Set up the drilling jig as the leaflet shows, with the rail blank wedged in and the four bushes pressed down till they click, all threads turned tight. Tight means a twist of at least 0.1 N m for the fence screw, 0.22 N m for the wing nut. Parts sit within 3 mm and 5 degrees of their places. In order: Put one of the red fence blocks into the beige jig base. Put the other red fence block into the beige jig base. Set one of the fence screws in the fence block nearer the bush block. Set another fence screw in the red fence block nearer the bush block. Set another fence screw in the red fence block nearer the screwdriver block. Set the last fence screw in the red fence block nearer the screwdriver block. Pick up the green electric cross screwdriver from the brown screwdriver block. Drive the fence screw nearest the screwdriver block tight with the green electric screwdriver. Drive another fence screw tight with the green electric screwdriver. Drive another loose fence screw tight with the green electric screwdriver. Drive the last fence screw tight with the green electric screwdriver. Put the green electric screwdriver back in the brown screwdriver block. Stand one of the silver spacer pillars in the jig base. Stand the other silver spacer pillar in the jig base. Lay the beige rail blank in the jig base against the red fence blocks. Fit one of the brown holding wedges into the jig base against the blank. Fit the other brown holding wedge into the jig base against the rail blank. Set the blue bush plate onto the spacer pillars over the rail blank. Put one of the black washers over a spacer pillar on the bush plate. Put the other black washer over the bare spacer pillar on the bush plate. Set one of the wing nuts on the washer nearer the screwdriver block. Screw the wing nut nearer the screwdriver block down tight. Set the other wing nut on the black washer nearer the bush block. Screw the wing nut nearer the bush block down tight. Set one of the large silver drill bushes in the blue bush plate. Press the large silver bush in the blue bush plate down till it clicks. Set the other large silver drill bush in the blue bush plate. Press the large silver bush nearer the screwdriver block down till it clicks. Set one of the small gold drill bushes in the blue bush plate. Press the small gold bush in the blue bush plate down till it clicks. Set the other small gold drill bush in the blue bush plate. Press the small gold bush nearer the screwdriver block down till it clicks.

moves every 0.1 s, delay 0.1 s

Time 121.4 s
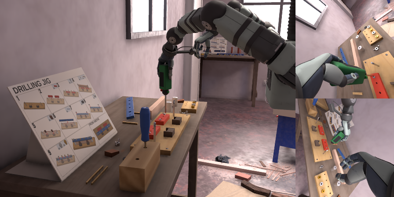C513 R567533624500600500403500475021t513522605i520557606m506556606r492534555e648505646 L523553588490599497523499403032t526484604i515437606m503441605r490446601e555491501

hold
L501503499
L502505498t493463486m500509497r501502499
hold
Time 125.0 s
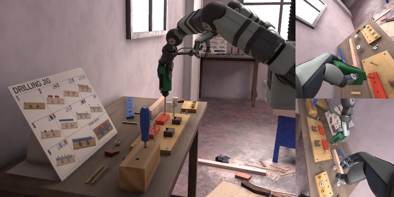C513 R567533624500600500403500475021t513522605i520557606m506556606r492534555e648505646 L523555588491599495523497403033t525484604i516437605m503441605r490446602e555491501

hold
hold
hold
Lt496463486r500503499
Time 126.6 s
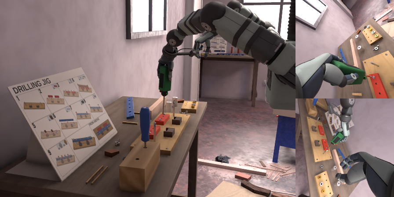C513 R567533624500600500403500475021t513522605i520557606m506556606r492534555e648505646 L523555589489599497523500403033t525484604i516436605m503441605r489446601e554491500

hold
hold
hold
hold
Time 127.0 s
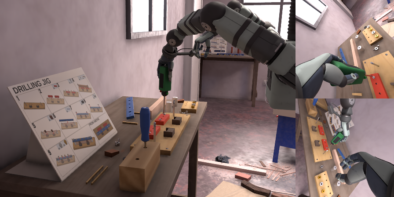C513 R567533624500600500403500475021t513522605i520557606m506556606r492534555e648505646 L523555589490599498523500403033t526484604i516436605m503441605r489446601e554492500

hold
hold
hold
hold
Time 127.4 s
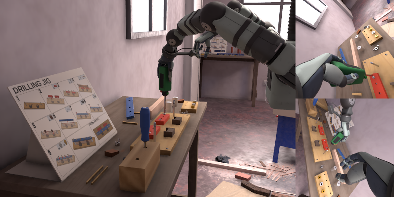C513 R567533624500600500403500475021t513522605i520557606m506556606r492534555e648505646 L523555588490599497523500403033t526484604i516436605m503441605r489446601e554492501

hold
L501508497
hold
hold
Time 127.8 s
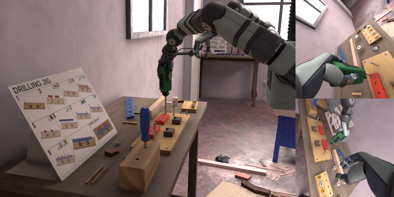C513 R567533624500600500403500475021t513522605i520557606m506556606r492534555e648505646 L523555588490599497523499403033t526484604i516437605m503441605r489446601e554491501

hold
hold
hold
hold
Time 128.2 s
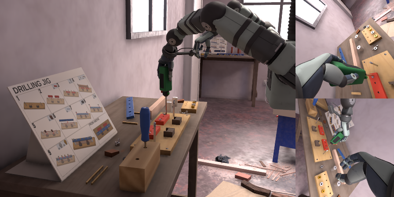C513 R567533624500600500403500475021t513522605i520557606m506556606r492534555e648505646 L523555588490599496523498403033t526484604i516437605m503441605r489446601e555491501

L500504498
L500499498t494463486r501503500
L499495498
L500492498
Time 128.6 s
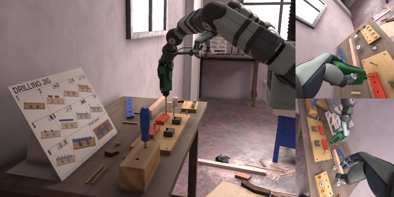C513 R566533624500600500403500475021t513522605i520557606m506556606r492534555e648505646 L523555588491599495523497403033t526484604i516436606m503441605r490445602e555491501

L501491499r500505499
hold
hold
Lr501502499
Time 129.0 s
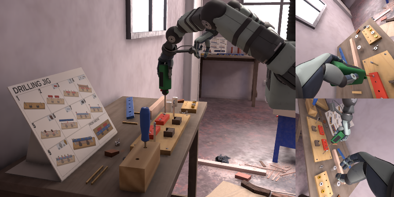C513 R566533624500600500403500475021t513522605i520557606m506556606r492534555e648505646 L523553588491599495523497403033t525484604i516436606m503440605r490445602e556490501

hold
hold
Lr500505498
hold
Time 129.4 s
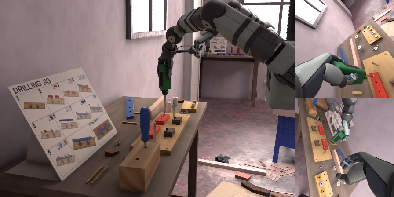C513 R566533624500600500403500475021t513522605i520557606m506556606r492534555e648505646 L522553588490599495523498403033t525484604i516436606m503440605r490445602e555490501

hold
L501494498
L501491497500500501500
L501492498
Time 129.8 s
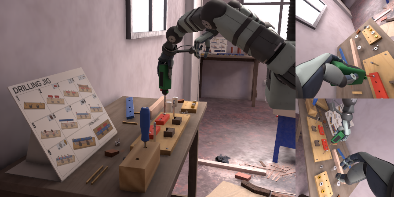C513 R566533624500600500403500475021t513522605i520557606m506556606r492534555e648505646 L523553588490599495523498403033t525484604i516436606m503440605r490445602e556490501

hold
hold
hold
hold
hold
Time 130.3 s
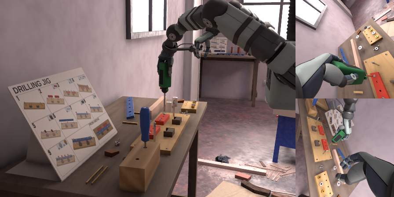C513 R566533624500600500403500475021t513522605i520557606m506556606r492534555e648505646 L522551588490599495523498403033t525484604i516436606m503440605r490445602e556489501

hold
L501498498501500499500
hold
hold
hold
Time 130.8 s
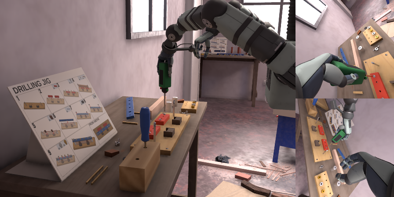C513 R566533624500600500403500475021t513522605i520557606m506556606r492534555e648505646 L522551588491599496523498403033t525484604i516436606m503440605r490445602e556489500

hold
hold
Lt496463486
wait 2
L501500499
L501503499
L501505499
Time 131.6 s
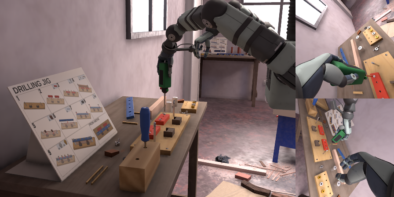C513 R566533624500600500403500475021t513522605i520557606m506556606r492534555e648505646 L522551588490599496523498403033t525484604i516436606m503440605r490445602e556489500

L501505498
L501505498
L501505498
L501506498
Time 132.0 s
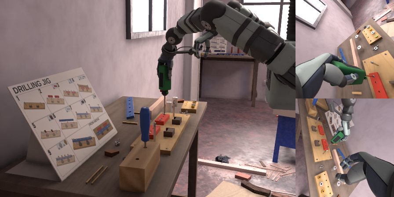C513 R566533624500600500403500475021t513522605i520557606m506556606r492534555e648505646 L522554588490599496523499403033t525484604i516436606m503440605r490445602e555490500

L501507498
L501508498
hold
L500509498
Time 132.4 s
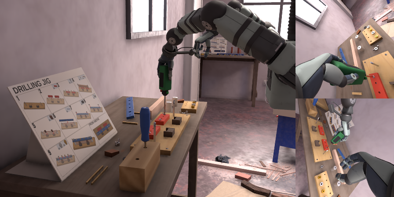C513 R567533624500600500403500475021t513522605i520557606m506556606r492534555e648505646 L523554588490599497523499403033t525484604i516436606m503441605r490446602e555491500

hold
hold
hold
hold
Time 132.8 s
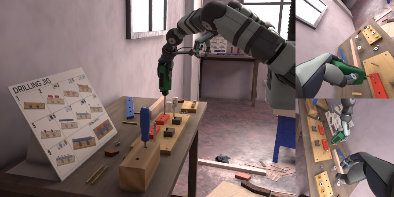C513 R567533624500600500403500475021t513522605i520557606m506556606r492534555e648505646 L523554588490599497523499403033t526484604i516436606m503441605r490446601e555491501

hold
L500508497
hold
hold
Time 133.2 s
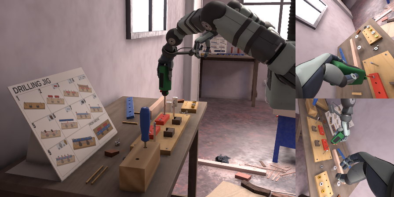C513 R567533624500600500403500475021t513522605i520557606m506556606r492534555e648505646 L522554588490599497523499403033t526484604i516436606m503441605r490446602e555491501

hold
L501509497
hold
hold
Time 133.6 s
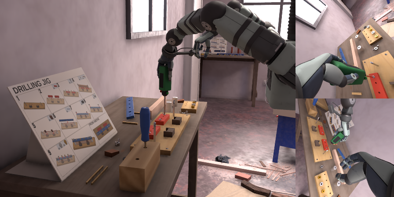C513 R567533624500600500403500475021t513522605i520557606m506556606r492534555e648505646 L523555588490599497523499403033t526484604i516436606m503441605r490446601e555491501

L500508498
hold
L501508498
Lt490465486m501507498r500499501
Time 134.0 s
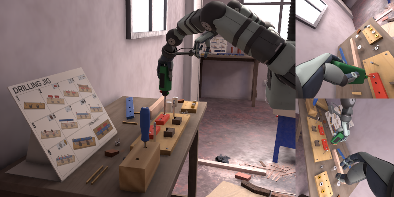C513 R567533624500600500403500475021t513522605i520557606m506556606r492534555e648505646 L522555588490599497524499403031t530483603i515436605m503442605r490448601e555491501

L502509498
hold
Lt485467488i503526493r500499500
L503508499
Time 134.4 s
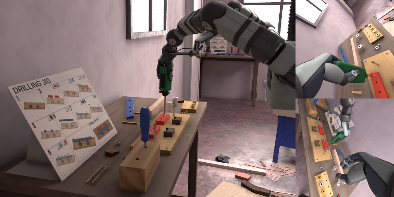C513 R567533624500600500403500475021t513522605i520557606m506556606r492534555e648505646 L522555588489599497525500403029t533481602i513436605m503443605r490447602e555491501

Lt483468488i503527492
hold
L502509498t482468488m502508497r500501500
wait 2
Lt481467487i505527492r500499500
hold
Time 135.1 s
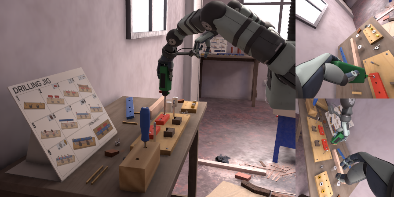C513 R567533624500600500403500475021t513522605i520557606m506556606r492534555e648505646 L522555588490599497525499403029t532481602i511436605m503442605r490448602e555491501

Lt480467487
Lr500501500
Lt479467487r500502499
L501507498499499499500
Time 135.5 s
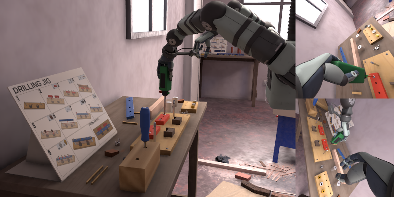C513 R567533624500600500403500475021t513522605i520557606m506556606r492534555e648505646 L522555588490599497525499403029t531481602i512436605m503442605r490448601e555491501

L501504498499494499500t478467486i505528491r499500500
L501502498499491500500
L500500498499491500500r500501500
L500497498500494500500
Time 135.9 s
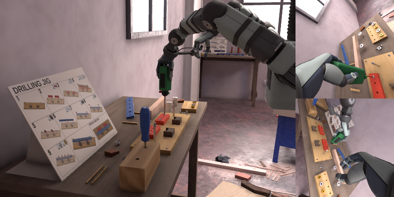C513 R567534624500600500403500475021t513522605i520557606m506556606r492534555e648505646 L522555588491599495536499407032t526483603i513436605m503441605r489447602e556490502

L500493497500498500500
L500490497
L501486498
L502485499
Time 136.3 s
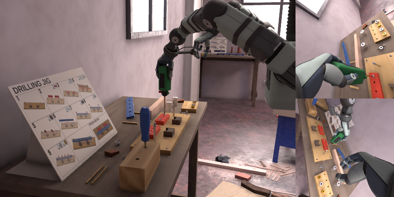C513 R566534625500600500403500475021t513522605i520557606m506556606r492534555e648505646 L522554588492599493540497409033t525484604i513436605m503440606r489446602e557489503

L502485499t494464486i503527492m500511496
hold
hold
hold
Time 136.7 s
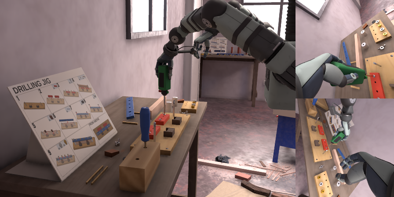C513 R566533625500600500403500475021t513522605i520557606m506556606r492534555e648505646 L521551589491599495540499408033t525483604i514436606m502440606r489446602e557489502

L503500497
L499499499
L499497499
L501494498
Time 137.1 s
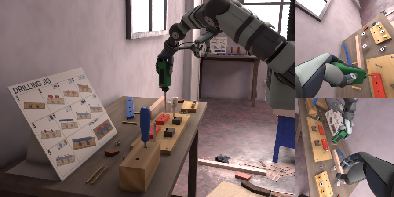C513 R567533624500600500403500475021t513522605i520557606m506556606r492534555e648505646 L522550588491599495539498408033t525483604i514436606m502440606r489446602e558488503

L503490497
L503489498
L502490498
L501492499
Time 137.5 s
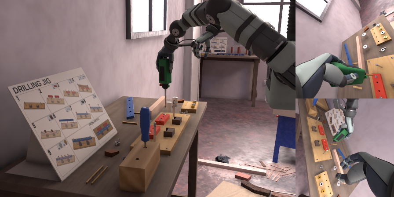C513 R567533624500600500403500475021t513522605i520557606m506556606r492534555e648505646 L522546588491599494539498408033t525483604i514436606m502440606r489446602e559486502

L500495499
hold
hold
hold
L493488495500499500500
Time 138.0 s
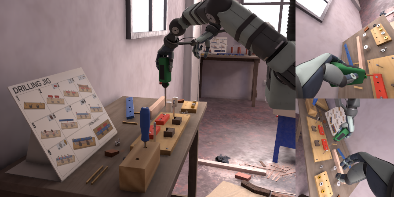C513 R566534624500600500403500475021t513522605i520557606m506556606r492534555e648505646 L522545588491599494539498408033t525483604i514436606m502440606r489446602e560486503

L484478490500497500500
L478473479500495500500
L476474468500494500500
L477475458501494501500
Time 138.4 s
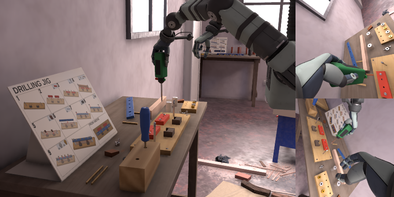C513 R566534625500600500403500475021t513522605i520557606m506556606r492534555e648505646 L516538584492599493543498410033t525483604i514436606m502440606r489446602e561484501

L480479453500494501500
L482482451500494500500e496493469
L484484450500494500500e496495468
L486486449500494500500
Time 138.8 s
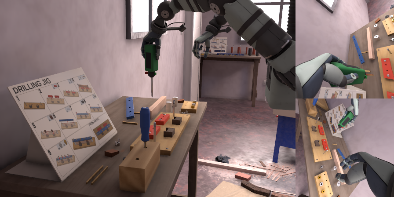C513 R566533624500600500403500475021t513522605i520557606m506556606r492534555e648505646 L506529566492599493551498414033t525483604i514436606m502440606r489446602e559479488

L487488448500494500500
L489489447500494500500
L489491446499494500500
L490492447499494500500
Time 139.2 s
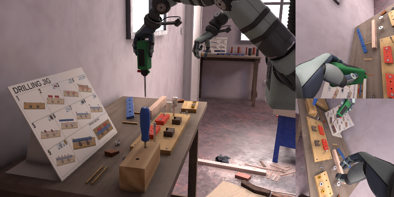C513 R566534624500600500403500475021t513522605i520557606m506556606r492534555e648505646 L499524544492599493558499419033t525483604i514436606m502440606r489446602e560477472

L491494447500494500500
L492495446500494500500
L493496445500494500500e505505470
L493497446500494500500
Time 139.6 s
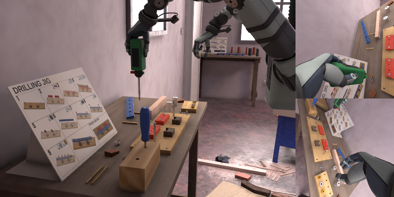C513 R566533624500600500403500475021t513522605i520557606m506556606r492534555e648505646 L494522521493599492566498424033t525483604i514436606m502440606r489446602e563476458

L494499446500494500500
L496500446499494500500t495465486r501504499
L497502446499494500500
L498504446500494500500
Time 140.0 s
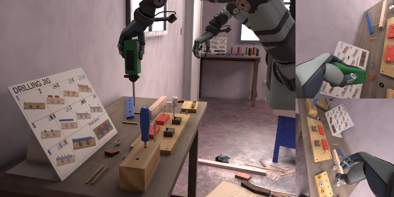C513 R566533624500600500403500475021t513522605i520557606m506556606r492534555e648505646 L490522497494599491572498431033t525483604i514436606m502440606r489446602e566479445

L499506446500494500500
L501509447500494500500
L503513449500494500500e508516474
L507519451499494500500
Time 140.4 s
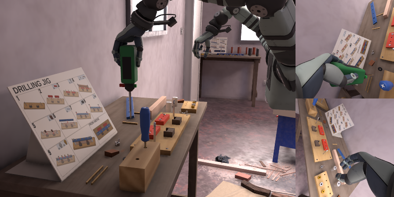C513 R566533624500600500403500475021t513522605i520557606m506556606r492534555e648505646 L489525474494599490578498438033t525483604i514436606m502440606r490446602e571483433

L510523455499495500500
L514526465499495500500
L515527477500495500500e510526476
L513523488500497500500e505526481
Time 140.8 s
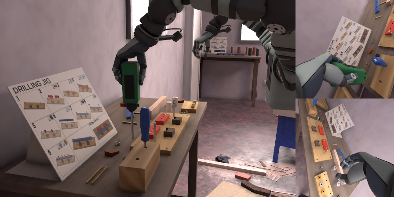C513 R566533624500600500403500475021t513522605i520557606m506556606r492534555e648505646 L492536455495599489583498444033t525483604i514436606m502440606r490446602e576492421

L509516495500498500500e501520488
L505508499
hold
hold
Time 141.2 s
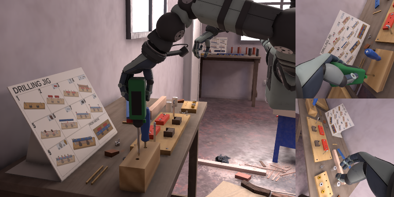C513 R566533624500600500403500475021t513522605i520557606m506556606r492534555e648505646 L495544451496599490585498448033t525483604i514436606m502440606r490446602e577501414

hold
hold
hold
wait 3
L502498502
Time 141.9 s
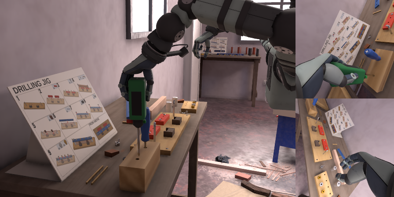C513 R566533624500600500403500475021t513522605i520557606m506556606r492534555e648505646 L495544451496599489585498447033t525483604i514436606m502440606r490446602e577501415

hold
hold
hold
L501502501498499501500
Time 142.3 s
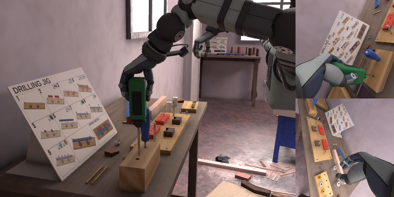C513 R566533624500600500403500475021t513522605i520557606m506556606r492534555e648505646 L496544452496599489585498447033t525483604i514436606m502440606r490446602e577500415

L500507501496497502500
L500516501
L501523501
L502527500
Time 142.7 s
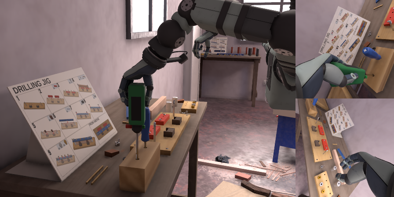C513 R566533624500600500403500475021t513522605i520557606m506556606r492534555e648505646 L495549452494599486586498450033t525483604i514436606m502440606r490446602e577502414

L501526499
L501521500
L502514500
L502506500
